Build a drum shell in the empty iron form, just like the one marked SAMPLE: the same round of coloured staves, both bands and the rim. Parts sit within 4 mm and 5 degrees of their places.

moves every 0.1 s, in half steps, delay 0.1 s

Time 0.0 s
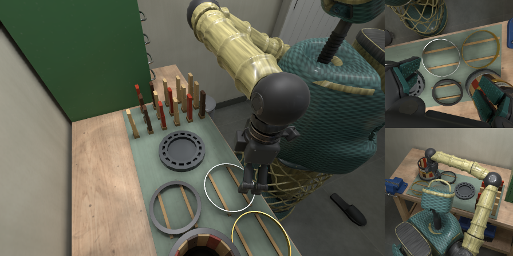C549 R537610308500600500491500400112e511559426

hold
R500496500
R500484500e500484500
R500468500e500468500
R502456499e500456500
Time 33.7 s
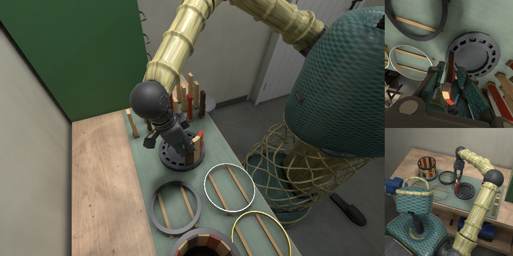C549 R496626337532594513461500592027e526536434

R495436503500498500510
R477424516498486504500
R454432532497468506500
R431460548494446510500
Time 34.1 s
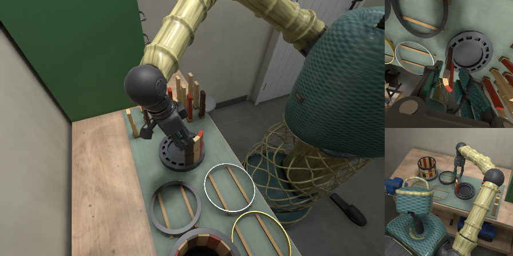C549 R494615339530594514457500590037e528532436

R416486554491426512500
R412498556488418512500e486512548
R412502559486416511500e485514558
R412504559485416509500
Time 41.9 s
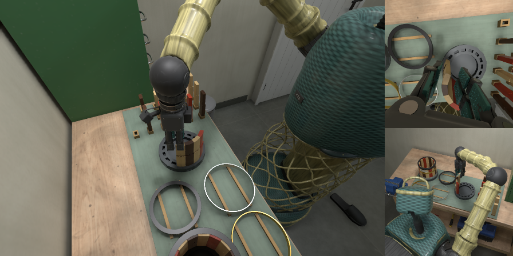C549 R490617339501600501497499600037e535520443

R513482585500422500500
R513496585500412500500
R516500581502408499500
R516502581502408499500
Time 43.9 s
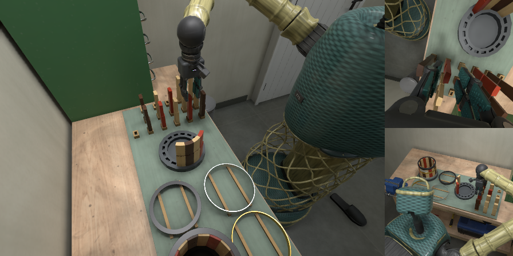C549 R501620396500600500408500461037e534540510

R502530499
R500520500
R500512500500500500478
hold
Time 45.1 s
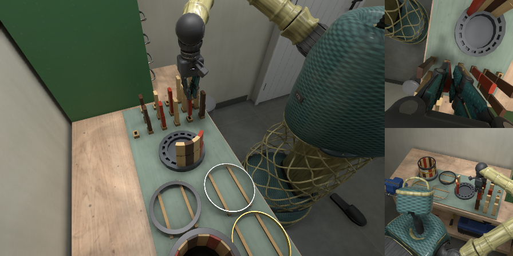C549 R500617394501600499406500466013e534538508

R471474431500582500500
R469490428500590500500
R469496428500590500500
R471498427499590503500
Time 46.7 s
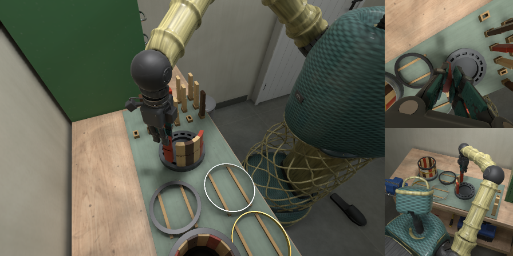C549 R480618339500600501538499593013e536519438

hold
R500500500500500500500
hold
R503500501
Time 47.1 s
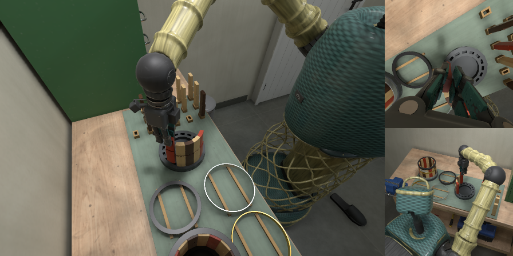C549 R481619340500600500538500593013e535519439

R505500501
R510502501
R509504499
R504504500
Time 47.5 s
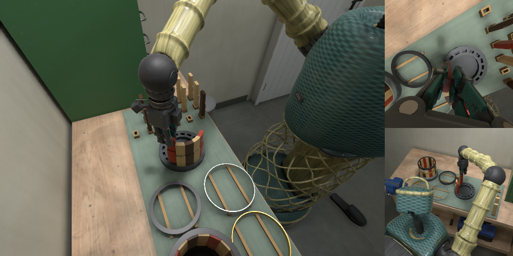C549 R483620340500600500538500593013e536519440

R501504502
R500506500499500498500
R500508500
R500508500
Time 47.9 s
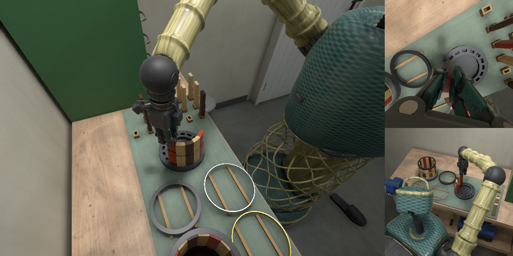C549 R483621340500600500538500593013e535519440

R502510499
R502510499
R502512499
R500512500
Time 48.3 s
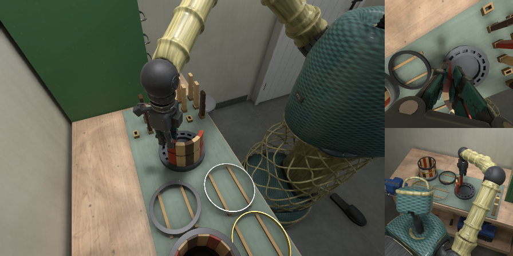C549 R483623340500600500538500593013e535520439

R501510502
R503508501
R502506499
hold
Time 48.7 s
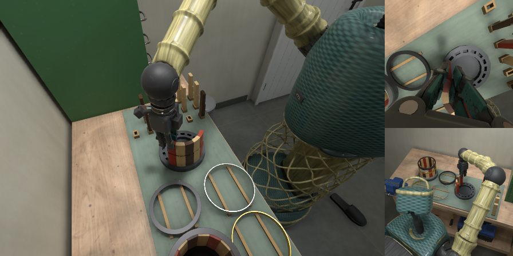C549 R483625341500600500538500593013e534521439

hold
R500502500500500500514
hold
hold
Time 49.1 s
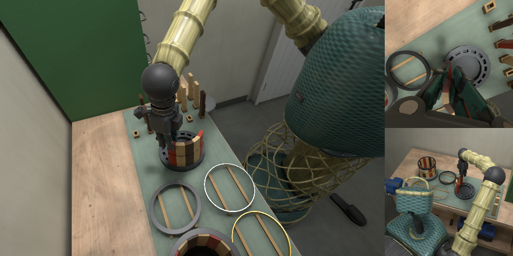C549 R483625341500600500538500593019e534521439

hold
R501480502500500500510
R501448502
R503434524500490500500
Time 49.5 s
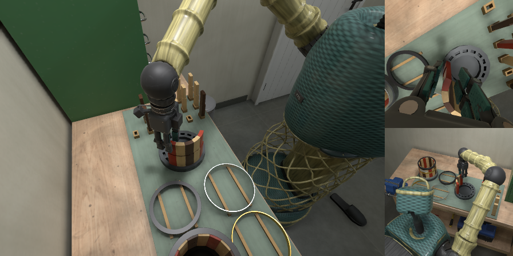C549 R483623341500600500538500593037e534520439

R503444563500470500500
R504464593500448500500
R503484603500428500500
R505498599502416499500
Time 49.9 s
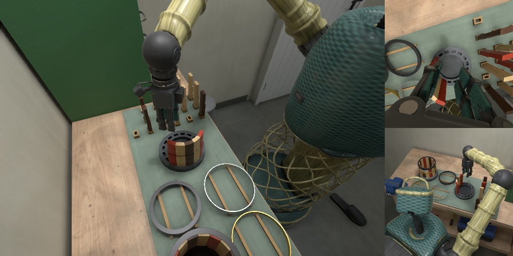C549 R484613352500600500517500598037e536516453

R506504596502412499500e490526608
R503502596502412499500
R504500597502412499500
R504502597502412499500
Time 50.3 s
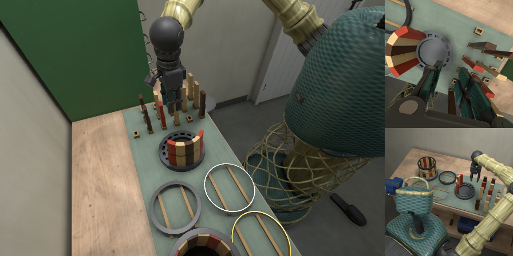C549 R485612376500600500448500585037e535521478

R504504597502412499500
R504500597502412499500
R506500596502414499500
R506502596502414499500
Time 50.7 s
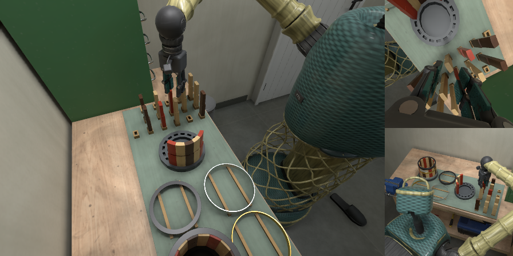C549 R486612397500600500406500535037e536529501

R506502596502414499500
R505504595502420499500
R504510593502434499500
R503520580502456499500
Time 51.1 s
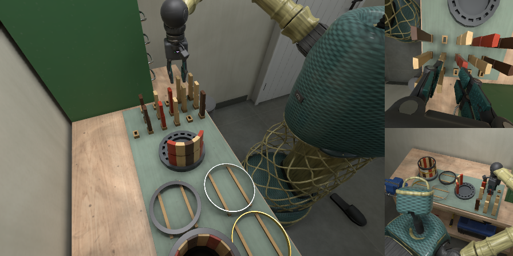C549 R487613418500600500403500475037e541538522

R502528555502478499500
R501526530
R502514511
hold
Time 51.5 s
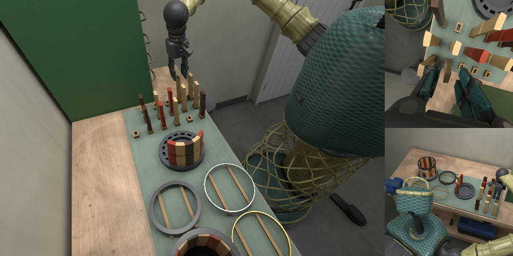C549 R487618428500600500408500461037e546544532

hold
hold
R499512498
R501524497500502500492
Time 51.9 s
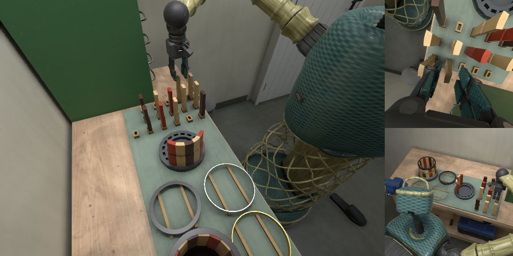C549 R488619429500600500408500461037e546544532

R501532497
R501530497
R499522498
R500514500500500500478
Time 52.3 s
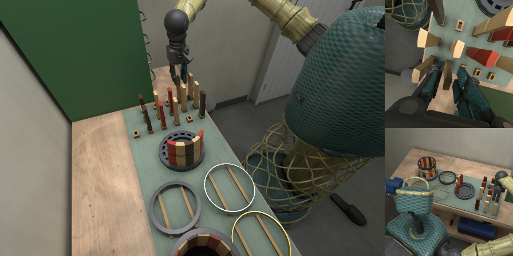C549 R488625428500600500408500462029e545546532

hold
hold
hold
R502498499
R502480499
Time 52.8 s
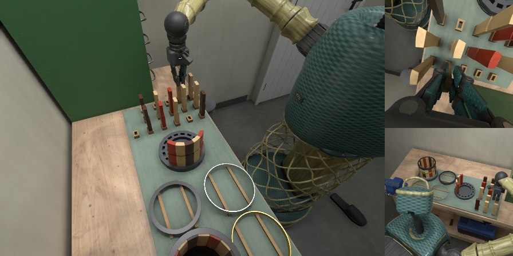C549 R488626428500600500408500462013e544547532

R499454498
R499422498
R501398497
R501384497500502500500
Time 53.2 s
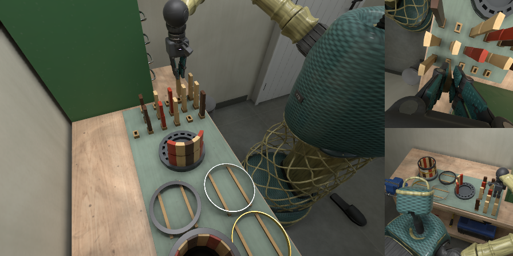C549 R487614428500600500408500462013e546543532

R500380493500508500500e517458490
R497384476500530500500
R491396454500554500500
R488418428502572499500
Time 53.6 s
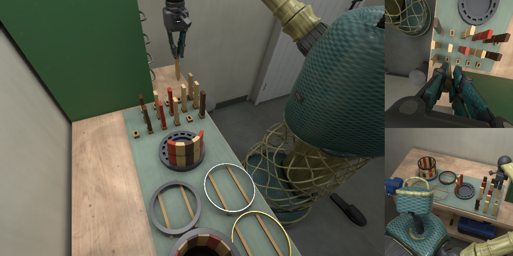C549 R487589425500600499403500477013e550534529

R485442411502582499500
R483464401501588502500
R482480399499588503500
R483490396499588503500
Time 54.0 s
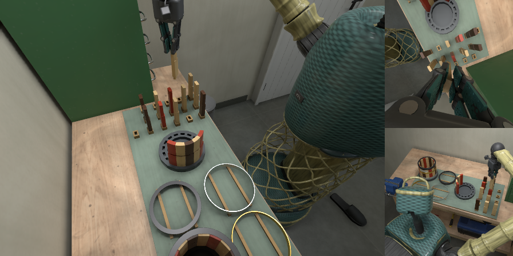C549 R484578406501600501407500538013e548519510

R482498395498588501500
R481502393498588501500
R482502395499588503500
R482508395499590503500
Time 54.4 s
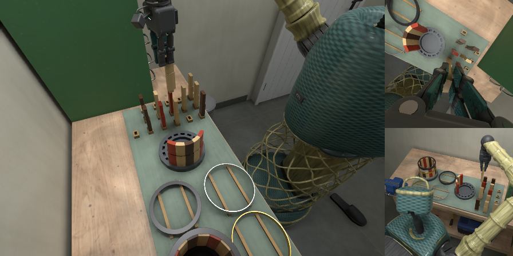C549 R479577384501600500450500587013e545510487

R485514395498590501500
R486526397498588501500
R486538401499588503500
R490558413501588502500
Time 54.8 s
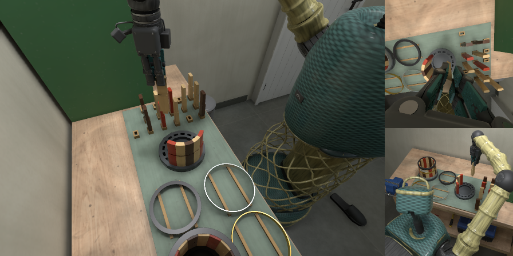C549 R476581361501600500514500599013e545506461

R494574427498584501500
R496596446498568501500e481530444
R501610467498550501500e472538465
R505610485498526501500
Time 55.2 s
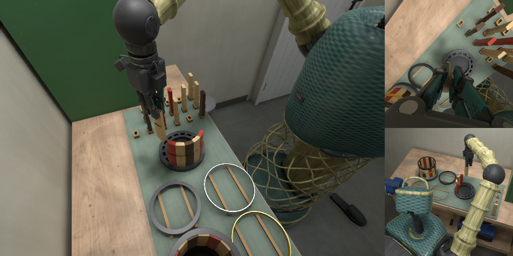C549 R475598347500600501565499576013e543509442

R509594495
R510572501
R506552503
R503528501500500500500
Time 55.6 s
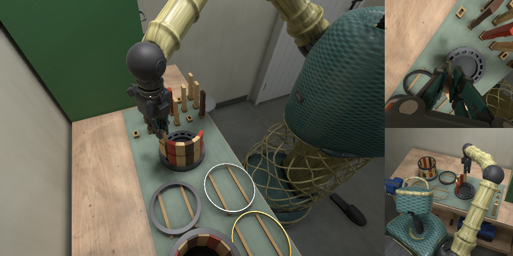C549 R476617346500600500570500571013e539515439

hold
hold
hold
hold
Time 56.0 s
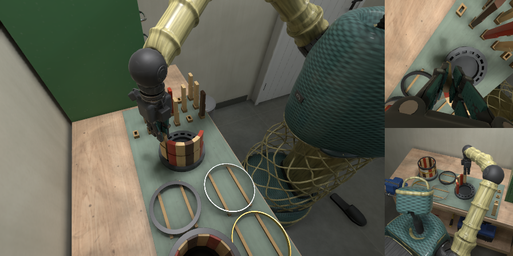C549 R476619346500600500570500571013e538516438

R504500500
R510500497
R507500496
R503502498
R500506500
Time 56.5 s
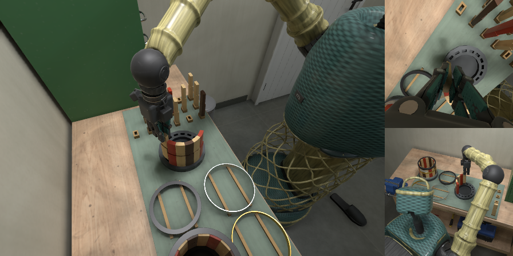C549 R477619345500600500570500571013e539515438

R500508500
R502508499
R502508499
R500510500
